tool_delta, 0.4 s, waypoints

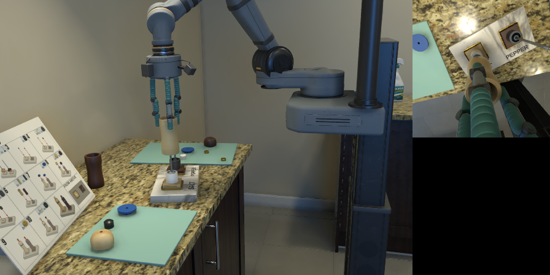R -125 278 1180, 0 100 1, -24 0 97, 52. Base. Camera 512, -1 27 96, 100 4 0

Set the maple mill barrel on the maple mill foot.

R499501542500501500491 B500500500
